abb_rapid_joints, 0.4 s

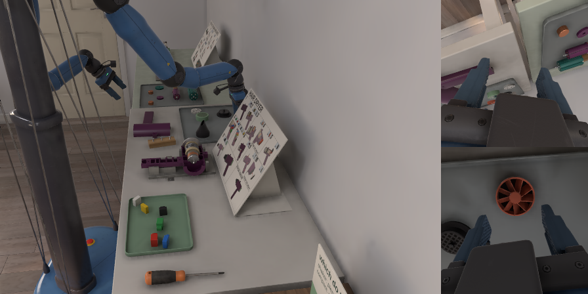R joints 16 29 60 -3 -82 25, 608 -381 53, 11 -9 -99, -66 -75 -1, 72. L joints 11 -17 117 28 -75 92, 433 182 99, 48 -37 -80, 87 32 37, 67. Torso joints 793. Base. Camera -816 -1181 802, 74 47 -49, 54 -84 1
T_ROB_R: MoveAbsJ [16.1,28.9,60.1,-3.2,-81.6,25.4], vmax, fine, tool0;
T_ROB_R: g_MoveTo 72.0;
T_ROB_L: MoveAbsJ [11.1,-16.5,116.6,27.9,-75.5,92.2], vmax, fine, tool0;
T_ROB_L: g_MoveTo 66.9;
Set_torso [793.0];
Set_base [0.0,0.0,0.0];

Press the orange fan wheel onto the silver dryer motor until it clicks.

T_ROB_R: MoveAbsJ [16.3,29.0,59.3,-3.2,-80.9,25.3], vmax, fine, tool0;
Set_base [0.0,-0.1,0.0];
